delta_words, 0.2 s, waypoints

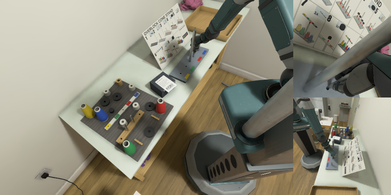R 244 762 859, 1 100 0, -33 0 94, 5, tips 15 36 125, 21 57 126, 4 55 126. Base. Camera 1636, -10 83 54, 99 11 0

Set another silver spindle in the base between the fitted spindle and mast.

R down 7 tipaway 0 close 5t501507498i500495498m500496498 B500500500
